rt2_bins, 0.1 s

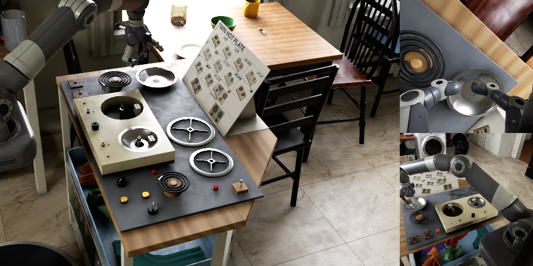R 677 409 951, 6 3 -100, 85 52 7, 17, tips 0 -22 158, 30 125 157, 0 19 160, -30 125 157. Base. Camera -41 -1405 2050, 40 70 -59, 89 -45 8

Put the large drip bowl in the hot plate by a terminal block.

0 128 128 128 128 129 153 227 128 128 128 128 128 128 128 128 128 128 128 128 128 128 128
